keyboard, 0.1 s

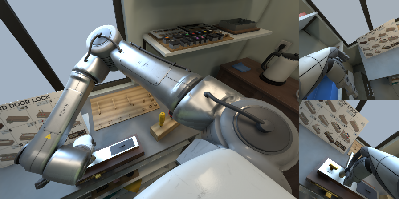R -257 528 182, 0 100 1, -42 -1 91, 7, tips 17 34 123, 19 66 124, 7 49 68, -11 46 60. L -618 200 -128, 0 100 0, 63 0 -78, 104, tips 9 10 133, 25 -112 135, 7 -113 135, -11 -113 131. Base. Head -39 46. Camera 666, 0 72 70, 100 0 0

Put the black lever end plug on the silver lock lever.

R> z4 thumb -1 -3 0 index -1 3 0
